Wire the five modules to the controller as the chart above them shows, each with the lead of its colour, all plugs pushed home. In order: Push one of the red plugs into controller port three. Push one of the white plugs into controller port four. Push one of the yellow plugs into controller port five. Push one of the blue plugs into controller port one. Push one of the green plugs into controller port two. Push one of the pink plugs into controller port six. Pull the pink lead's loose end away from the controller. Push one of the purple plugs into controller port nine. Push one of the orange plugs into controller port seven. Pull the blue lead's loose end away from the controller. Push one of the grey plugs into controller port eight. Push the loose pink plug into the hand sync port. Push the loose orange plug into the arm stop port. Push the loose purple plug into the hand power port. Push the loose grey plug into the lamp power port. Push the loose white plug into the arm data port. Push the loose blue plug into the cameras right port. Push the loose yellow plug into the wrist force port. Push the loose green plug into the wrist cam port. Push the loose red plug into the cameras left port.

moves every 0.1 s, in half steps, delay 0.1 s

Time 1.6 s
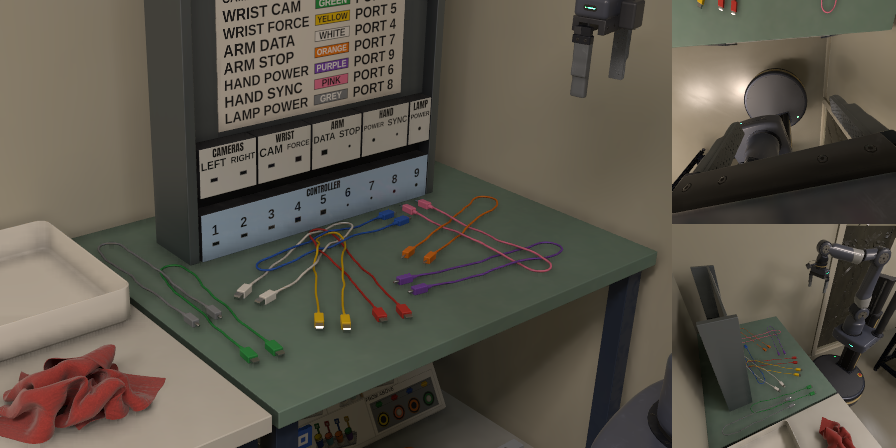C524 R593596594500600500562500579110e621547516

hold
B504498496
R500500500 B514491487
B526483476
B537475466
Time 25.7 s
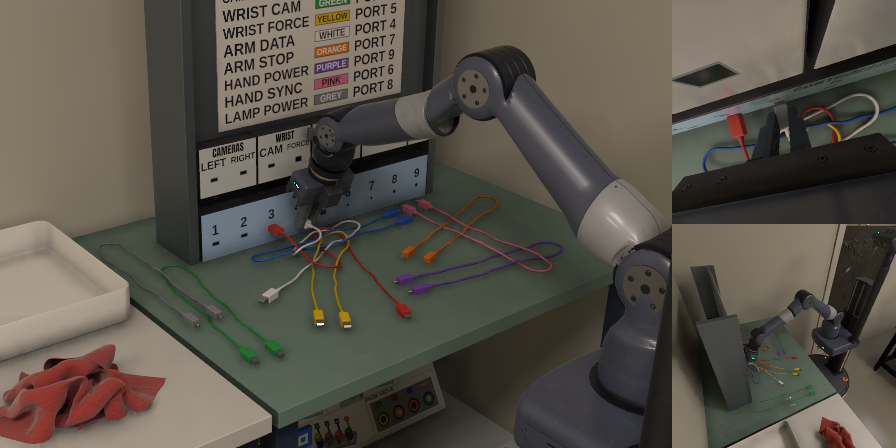C524 R490689683472590534578501562014e560600610

R492500512
R495500509
R499500502
R503500497
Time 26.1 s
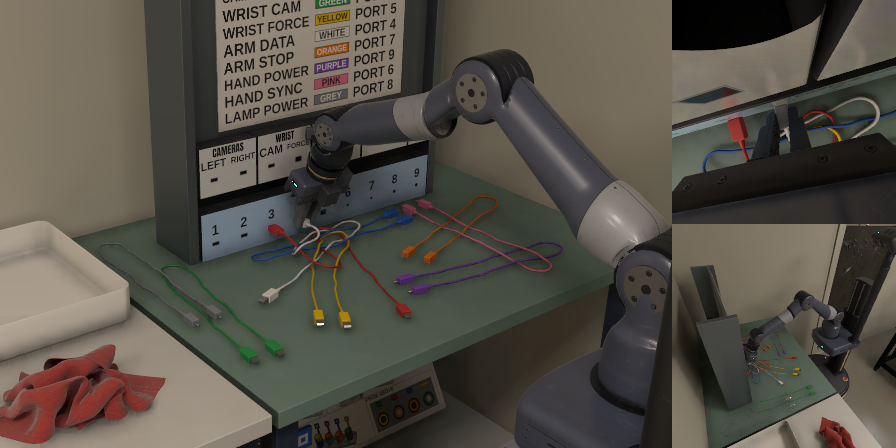C524 R489689684472590534578501562014e560601610

R506500496
hold
hold
R503498497498502499514
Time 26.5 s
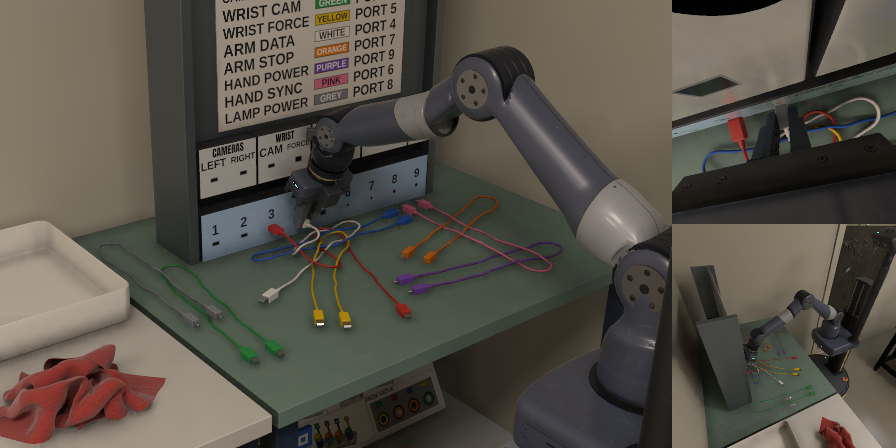C524 R489690684471589535578501562014e560600610

R503498499498502499511
hold
hold
hold
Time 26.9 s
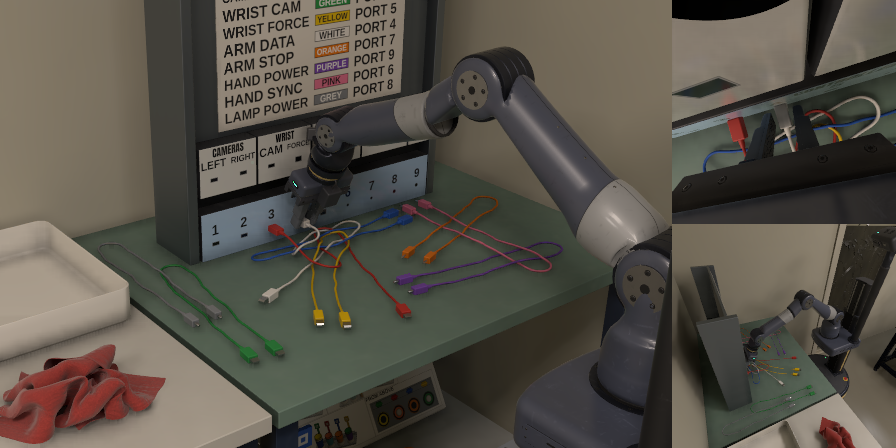C524 R489690684472590534579501561025e560600610

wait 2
R512468485500496500500
R519440469500490500504
R515448450500468500500
R505478438500446500500
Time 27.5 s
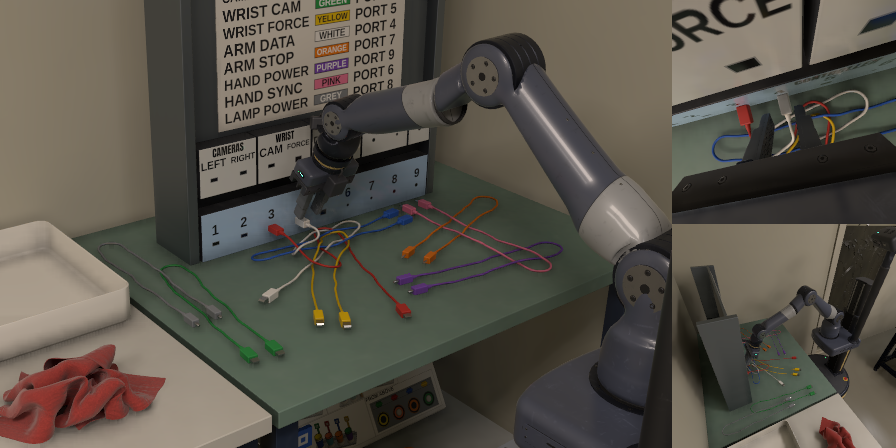C524 R491682679469589533575501566029e563594607

R501494435500436500497
R501494435500434500500
R502494433500434500500
R502494433500434500500
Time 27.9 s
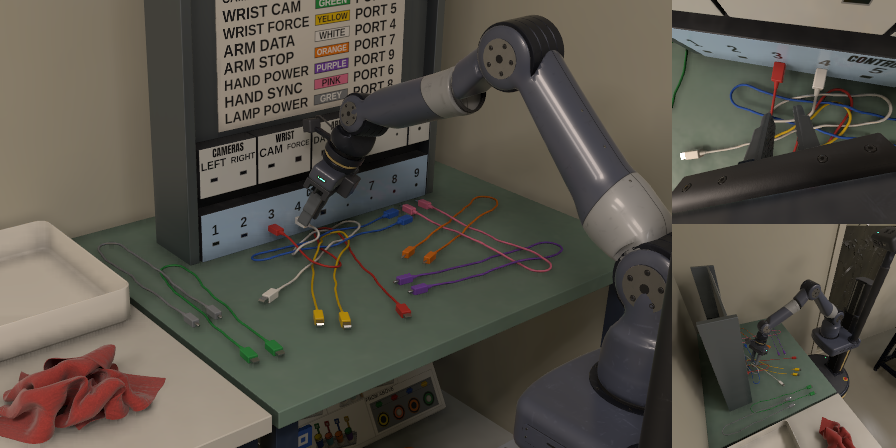C524 R492680665458589515536501593026e568587603

R502496433500434500500
R505498432500434500500
R505498432500434500500
R507498432500432500500
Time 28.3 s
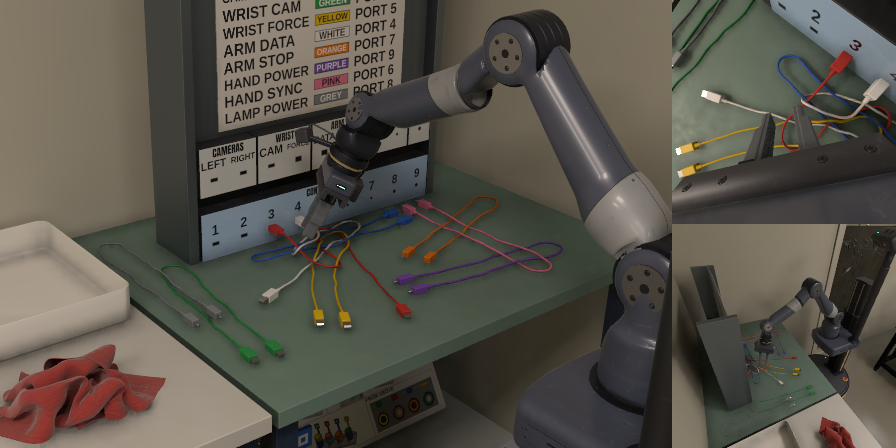C524 R492680650455589494487500599026e569585602

R507498432498434499500
R508500433498434499500
R508502433499434502500
R510502436499436502500
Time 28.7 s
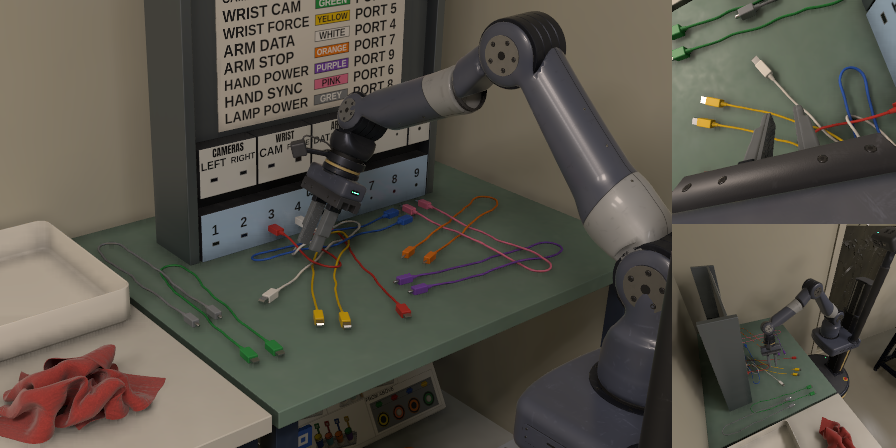C524 R493680636464589473440500580026e568585601

R510502436500436500500
R512504436500434500500
R512504436498434499500
R511504438498434499500
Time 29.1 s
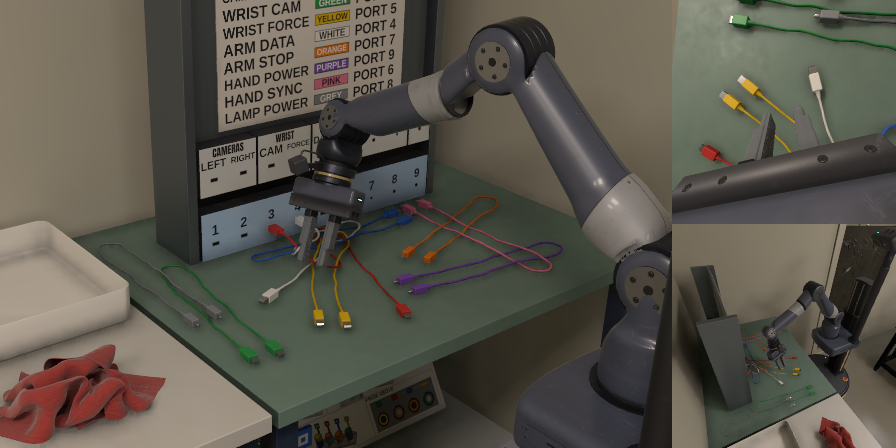C524 R495681622481589459409500543026e564587599

R511510443500434500500
R513518451500436500500
R512522466498452499500
R509522480498470499500
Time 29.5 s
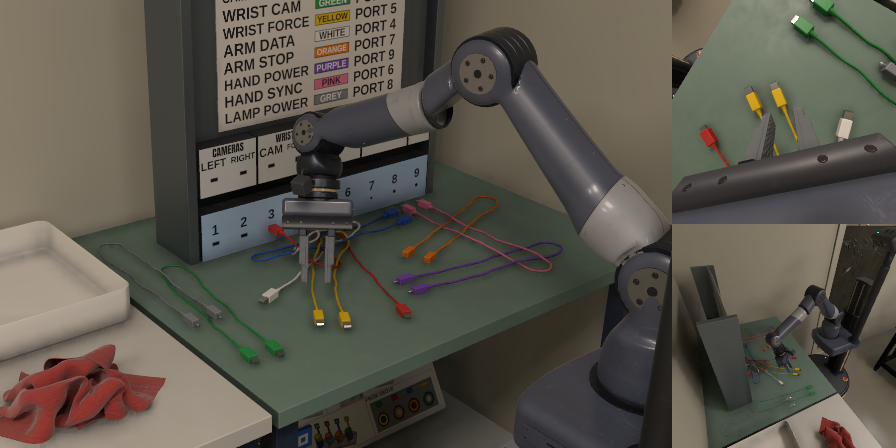C524 R497684610502589454400500496026e558590595

R505514493500486500500
hold
R503498499
hold
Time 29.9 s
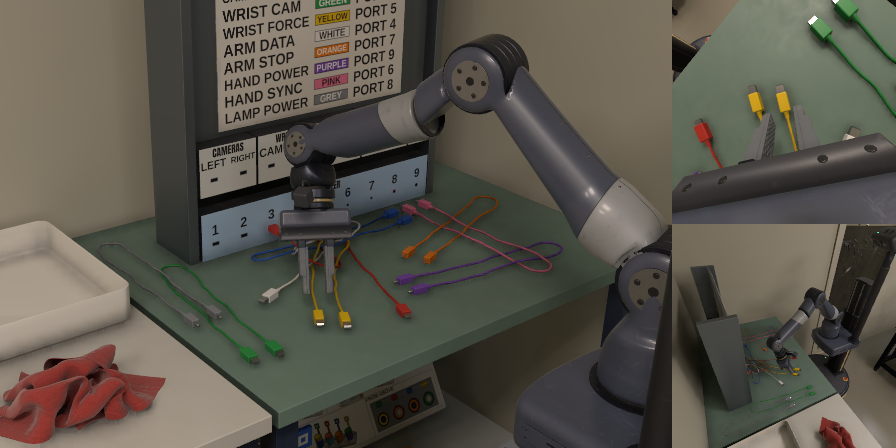C524 R498687609506589454401500487026e555592595

R503500499
R503508492502504501500
R503520486
R502526482
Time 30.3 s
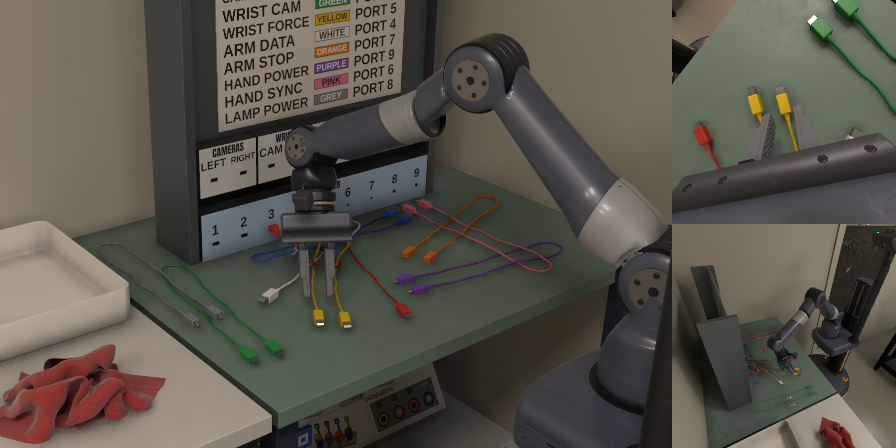C524 R498688608506589455401500488026e555592595

R504530482
R505524487
R503518491
hold
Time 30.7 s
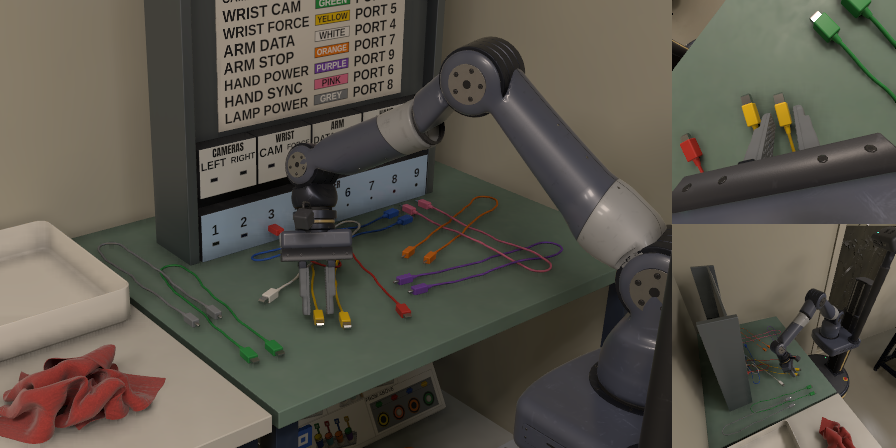C524 R498694604506589455401500488026e554593594

R503500499
R502498501502502501474
hold
R503498499499500502500
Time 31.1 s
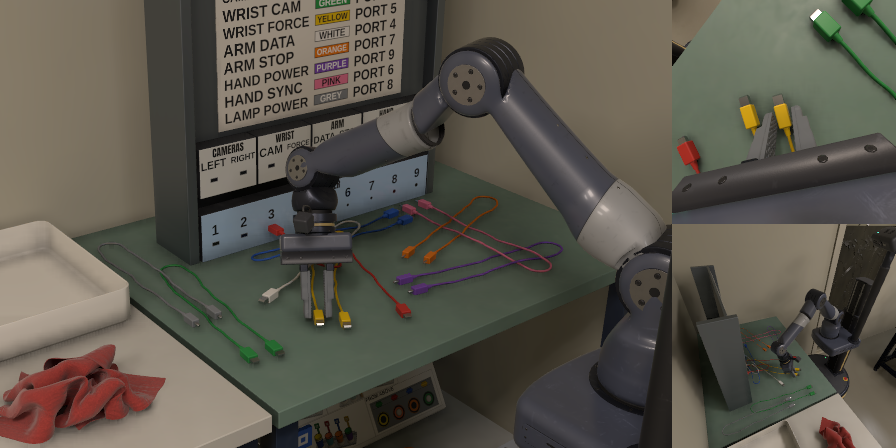C524 R498695604505589456401500489017e553593594

hold
R504498499500500500500
R502492501
R501484503
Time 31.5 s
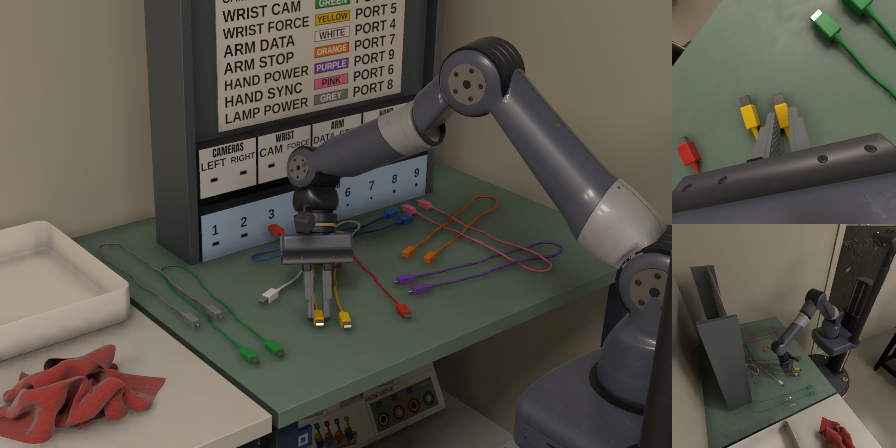C524 R498695604505589455401500489014e554593594

R502470505
R502460507
R502458507
R501466504
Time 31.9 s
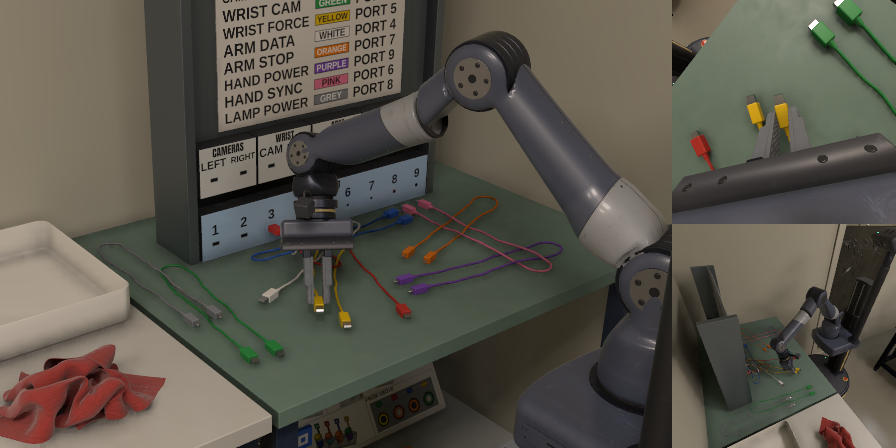C524 R498688605505589455401500489014e555591593

R501480503
hold
hold
hold
R507494530500526500500
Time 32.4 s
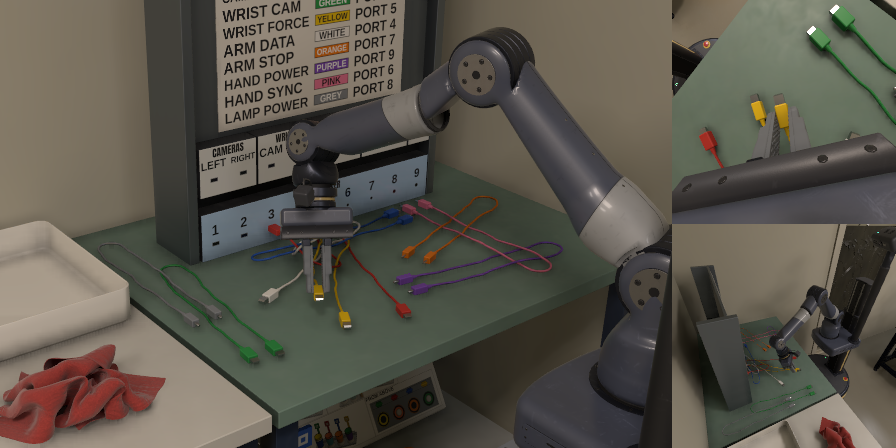C524 R498685606505589455401500489014e556590593

R511488559500552500500
R515486573500562500500
R513488572502562501500
R513488572502562501500
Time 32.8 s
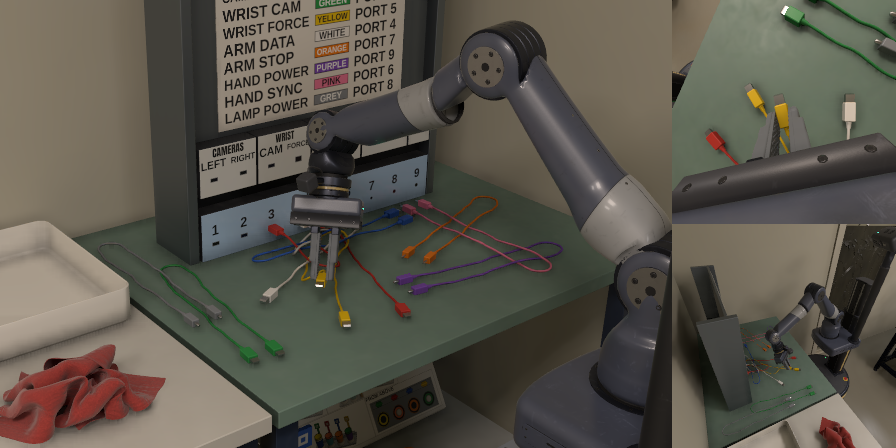C524 R499683616491589456402501520014e562588597

R514486575502564501500
R514486575502562501500
R512486574500560500500
R514486575500562500500
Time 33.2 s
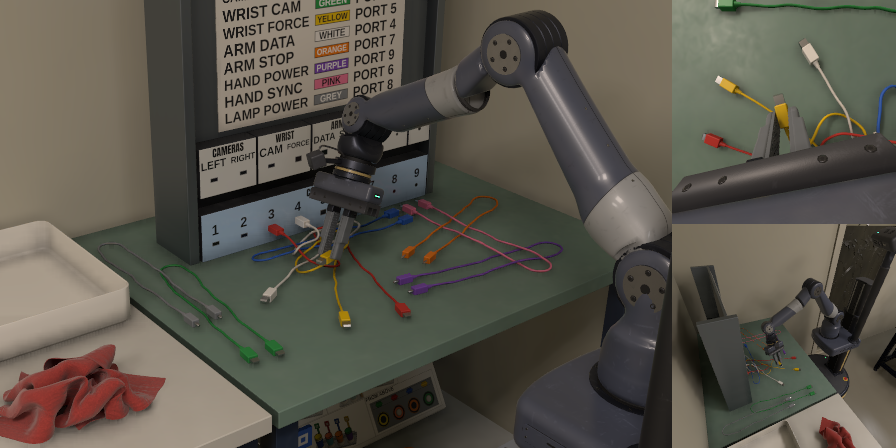C524 R502681632472590465422500563014e569585601

R516488577502564501500
R516488575502562501500
R516488575501562498500
R519486579501564498500
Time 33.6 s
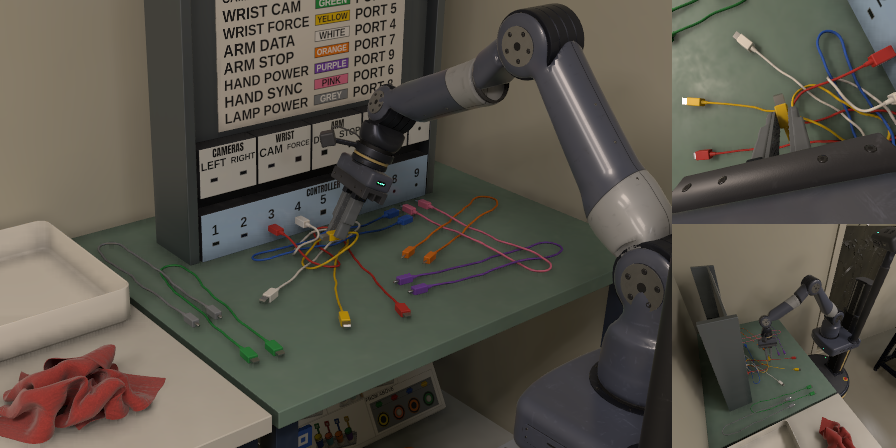C524 R505678649460590481459500591014e575583604

R517486578502562501500
R518488576502562501500
R517490574500562500500
R514500570500562500500
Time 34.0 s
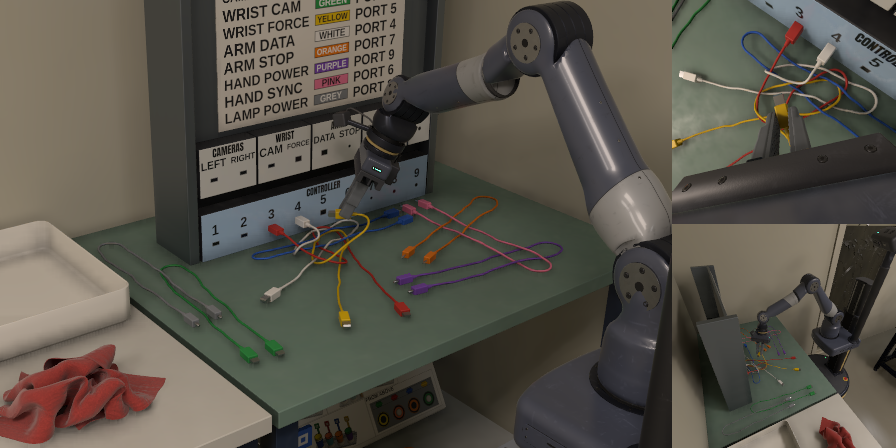C524 R508676666456590502505501600014e578582606

R506514561500562500500
R497532552502564501500
R489544543503562499500
R482550540500560500500
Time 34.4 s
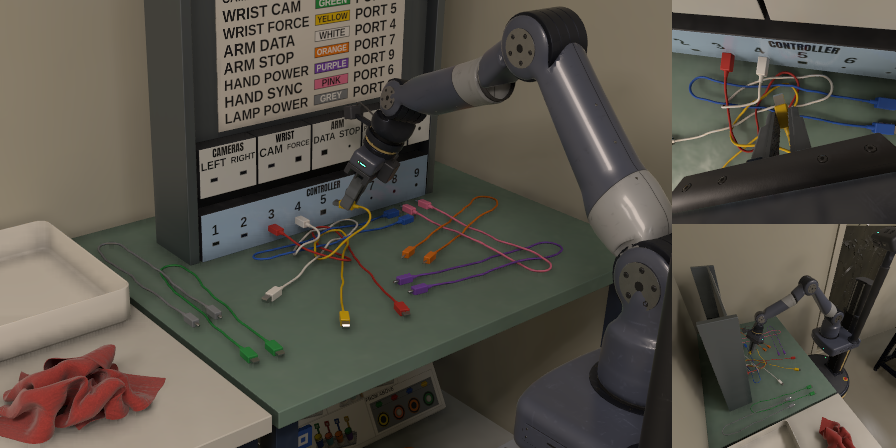C524 R509679680462590521550501587014e576586608

R479550537500554500500
R485530526502532501500
R490510516
hold
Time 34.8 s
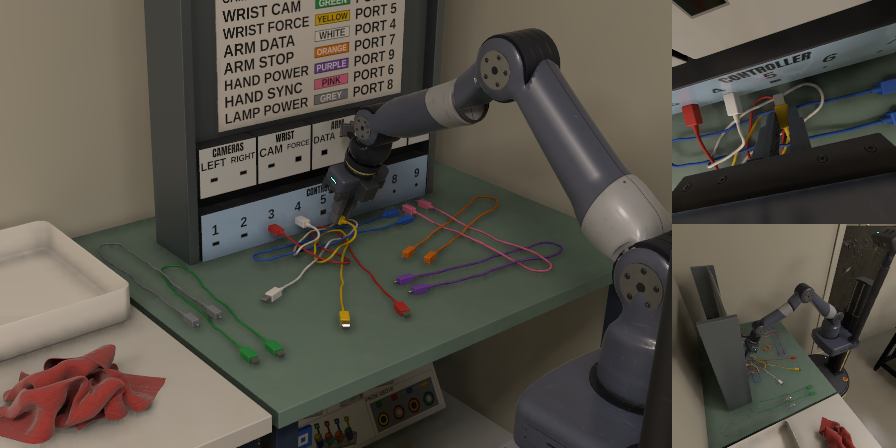C524 R505689688472590533578501563014e568594612

hold
R501498498
hold
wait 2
R499500504
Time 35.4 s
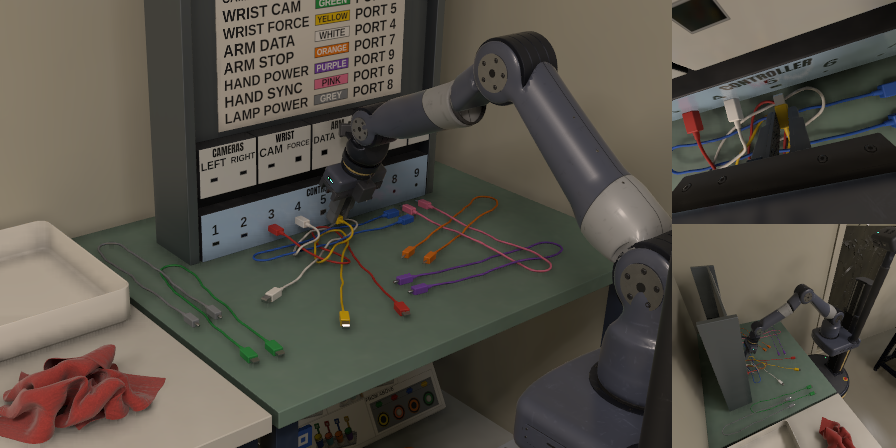C524 R504689689472590534578501563014e568595612

R495500509500502500500
R494498511
R492496510
R492498510
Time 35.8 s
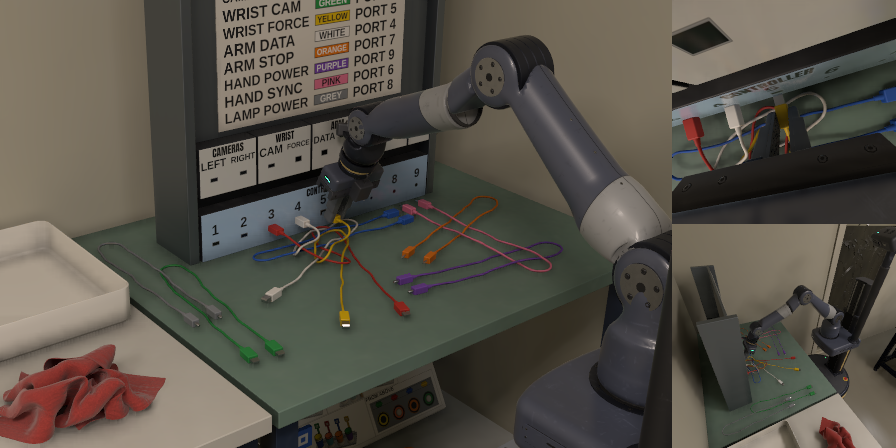C524 R503689690473590534578501562014e567597613

R492500510
R492498510
R492500512
R491500514
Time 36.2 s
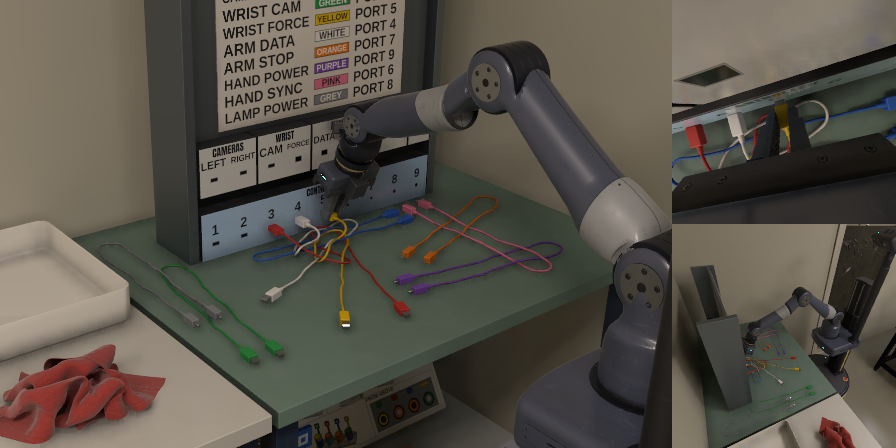C524 R502689692473590533578501562014e566599614

R490500516
R492500512
R495500509
R499500502
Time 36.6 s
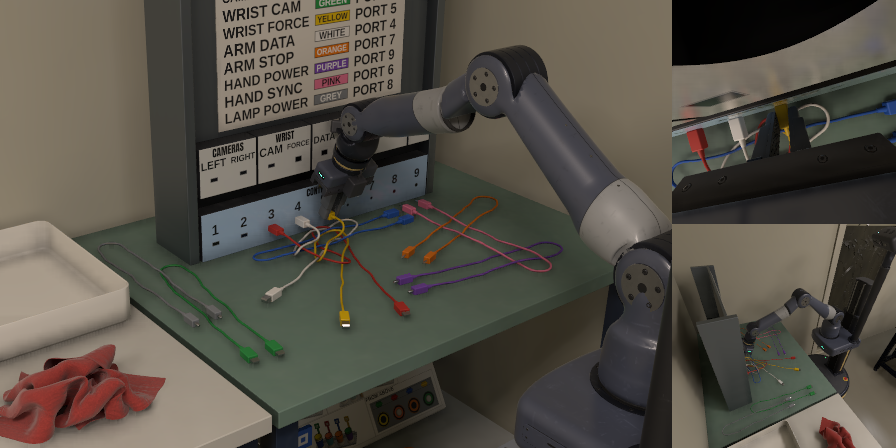C524 R501689693473591533578501562014e565601615

R505500498
R506500496
hold
hold
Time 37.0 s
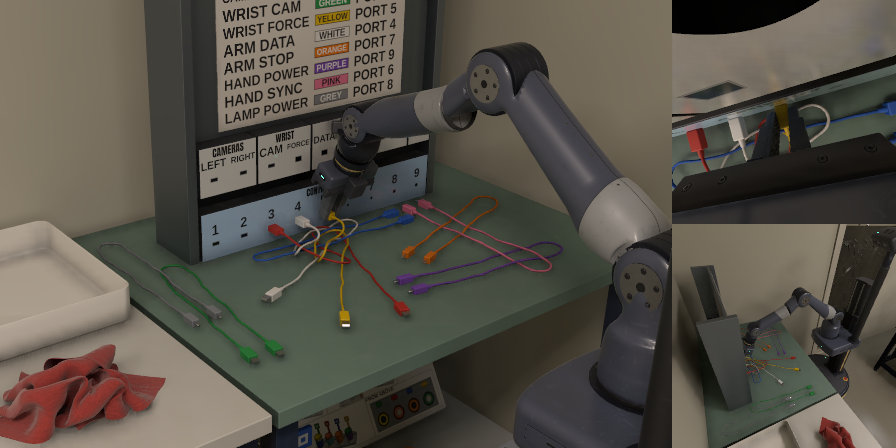C524 R501689693472590534578501562014e566600614

R503500497498500499514
R503500499498500499511
hold
hold
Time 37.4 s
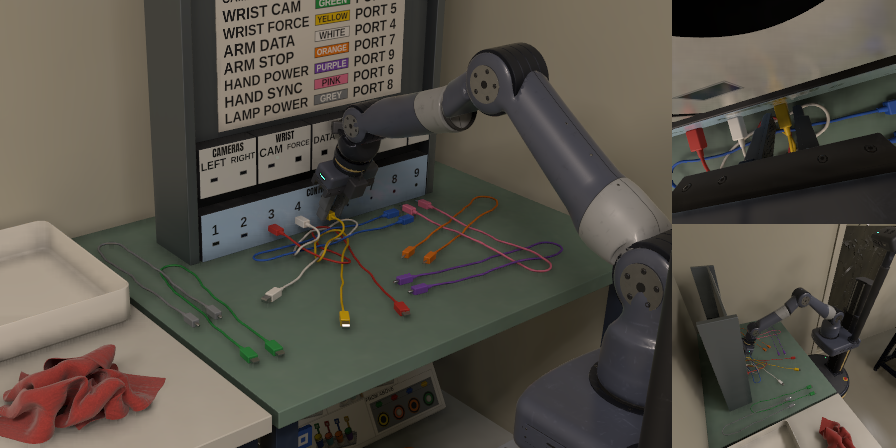C524 R501689693472590533578501562025e566600615

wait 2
R510470489
R521448482502504501495
R539454490504522501500
R554480502505542504500
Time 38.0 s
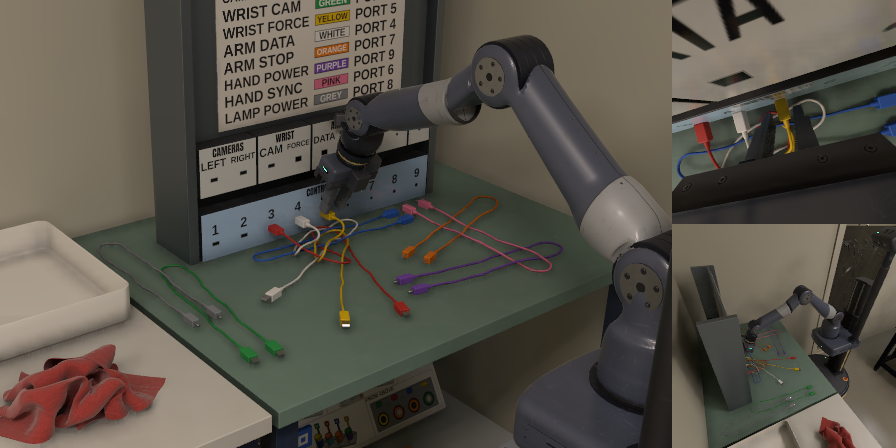C524 R503684691473590534579501561023e568595612

R562496511507552505500
R561504515509556503500
R551514518510556501500
R538520519508552501500
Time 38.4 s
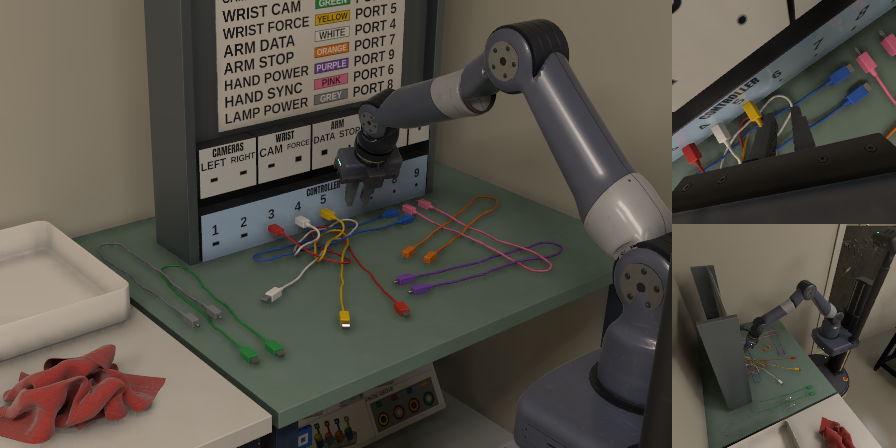C524 R515682693485587546596501529020e571590609

R521522518506536500500
R510518514504520499500
R504508506503508499500
hold
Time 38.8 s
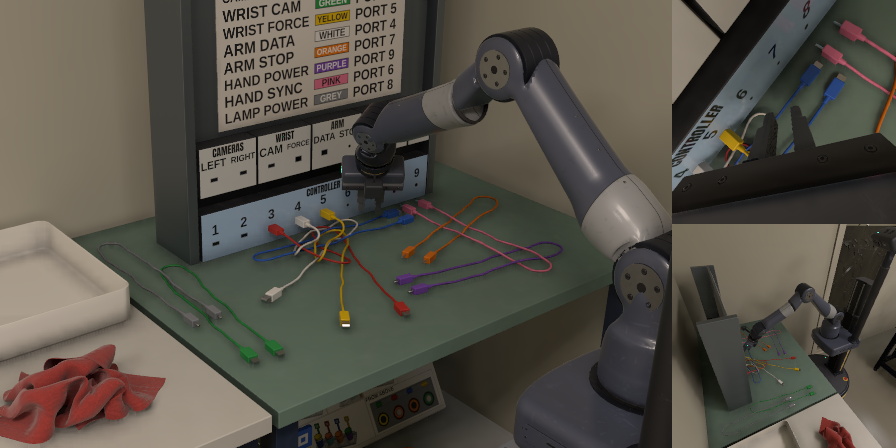C524 R520687697499585553600500502020e568594611

R501498498
hold
R500500500500500500506
R499510508
R497520516
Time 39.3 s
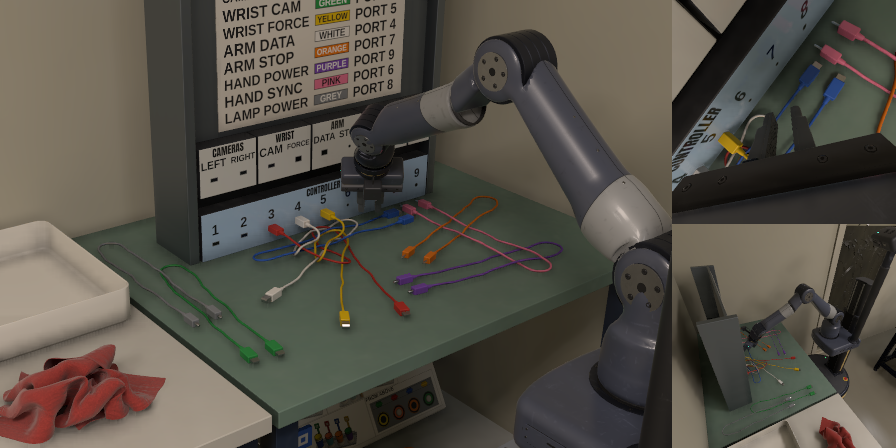C524 R520687697500585553600499501021e568594611

R499524516
R502522513
R502518511
R502516511
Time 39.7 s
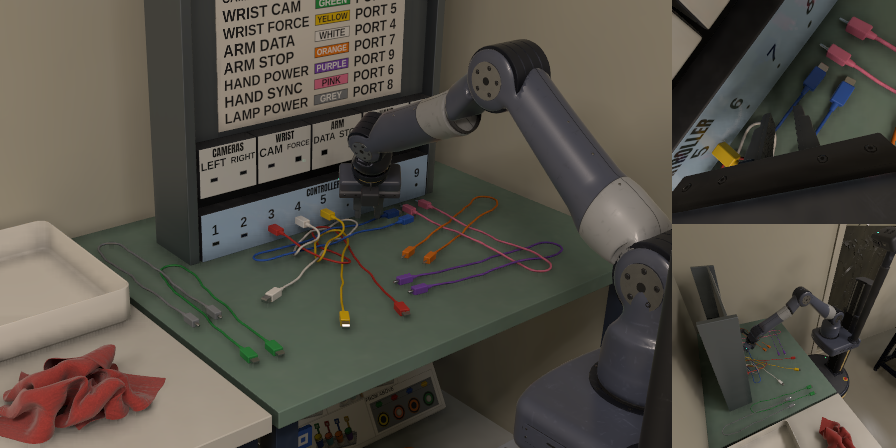C524 R520692701500585553600499501026e566599614

R501514509
R502510507
hold
R502502501500500500474
